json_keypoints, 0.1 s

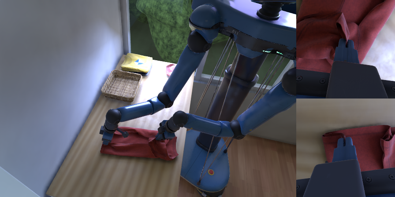R 580 -415 40, 24 -17 -96, -83 -54 -11, 2. L 383 -197 60, 19 -36 -92, -64 -75 16, 3. Base. Camera 887 84 1036, -53 -39 -75, -61 79 3
{"right": {"points": [551.6, -394.5, 155.1, 589.3, -408.6, 41.5, 570.8, -420.7, 39.0]}, "left": {"points": [360.6, -154.0, 169.5, 376.0, -205.3, 61.5, 390.8, -188.0, 57.8]}, "base": [0.0, 0.0, 0.000]}

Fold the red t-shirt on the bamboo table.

{"right": {"points": [545.0, -394.1, 149.2, 582.7, -410.2, 35.9, 566.1, -421.1, 33.7]}, "left": {"points": [351.1, -156.1, 159.8, 367.2, -210.6, 53.4, 383.4, -191.4, 49.1]}, "base": [0.0, -0.1, 0.000]}
